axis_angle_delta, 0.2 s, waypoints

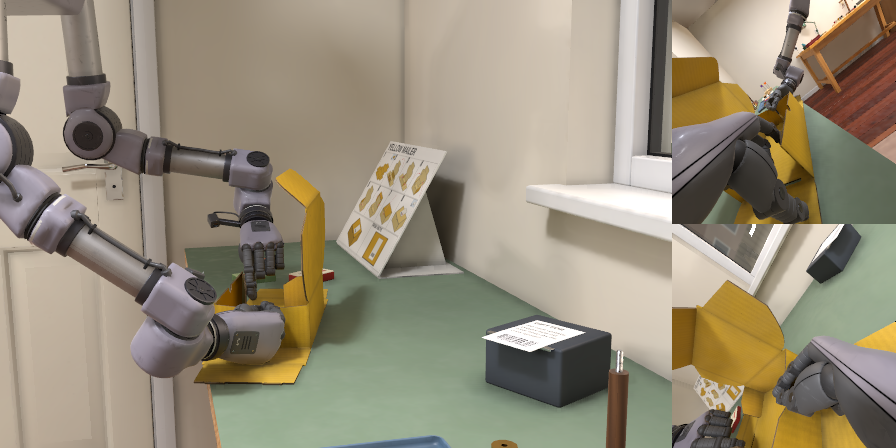R 353 -73 862, 10 99 -1, 97 -10 -22, 0, tips 12 44 124, 20 47 124, 5 45 63, -12 43 56, -28 40 51. L 334 146 836, 3 -29 -96, -9 95 -29, 50, tips 15 -2 125, 24 -91 126, 5 -44 74, -11 -40 66, -27 -38 59. Base. Camera 366 -1242 1180, 8 98 -16, 100 -9 -1

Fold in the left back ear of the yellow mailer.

right position: -0.7 -0.1 -1.1; rotation: -0.09 1.00 -0.01 1.1; thumb: 0.5 1.6 -0.6; index: -0.1 -1.2 -0.6; middle: 0.0 0.0 0.0; ring: 0.0 -0.1 0.0; little: 0.0 0.0 0.0
left position: -1.5 -0.3 -0.1; rotation: -0.92 0.39 -0.04 0.8; gripper: 5.1; thumb: 0.0 0.0 0.0; index: 0.0 -0.1 0.0; middle: 0.0 0.0 0.0; ring: 0.0 0.1 0.0; little: 0.0 0.0 -0.1
base: 0.0 0.0 0.0
